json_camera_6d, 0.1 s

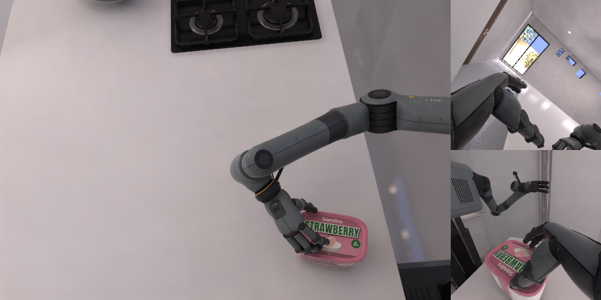R 217 184 1081, 75 38 54, 9 76 -65, 75, tips 17 -3 124, 27 89 125, 6 89 125, -16 89 121. L 279 393 783, -51 -62 60, 85 -47 24, 96, tips 17 13 122, 29 -106 124, 6 -107 125, -18 -107 121. Camera 1166, -7 -49 -87
{"right": {"position": [0.217, 0.184, 1.081], "rotation": [0.655, -0.535, -0.535, 0.087, 0.756, -0.649], "gripper": 0.075, "thumb": [0.017, -0.003, 0.124], "index": [0.027, 0.089, 0.125], "middle": [0.006, 0.089, 0.125], "ring": [-0.016, 0.089, 0.121]}, "left": {"position": [0.279, 0.393, 0.783], "rotation": [-0.138, -0.630, -0.764, 0.850, -0.471, 0.235], "gripper": 0.096, "thumb": [0.017, 0.013, 0.122], "index": [0.029, -0.106, 0.124], "middle": [0.006, -0.107, 0.125], "ring": [-0.018, -0.107, 0.121]}}

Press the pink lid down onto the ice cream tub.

{"right": {"position": [0.218, 0.187, 1.087], "rotation": [0.655, -0.534, -0.534, 0.087, 0.756, -0.649], "gripper": 0.072, "thumb": [0.017, 0.001, 0.124], "index": [0.027, 0.089, 0.125], "middle": [0.006, 0.089, 0.125], "ring": [-0.016, 0.089, 0.121]}, "left": {"position": [0.279, 0.394, 0.783], "rotation": [-0.138, -0.630, -0.764, 0.850, -0.471, 0.235], "gripper": 0.096, "thumb": [0.017, 0.013, 0.122], "index": [0.029, -0.106, 0.124], "middle": [0.006, -0.107, 0.125], "ring": [-0.018, -0.107, 0.121]}}
